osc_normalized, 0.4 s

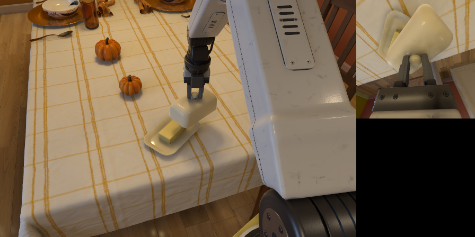R 566 -270 143, 0 0 -100, -62 -78 0, 21. Camera 107 182 658, 55 -47 -69, -63 -77 2

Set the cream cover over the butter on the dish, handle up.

[0.082, 0.364, -0.154, -0.007, 0.001, 0.257, 1.00]
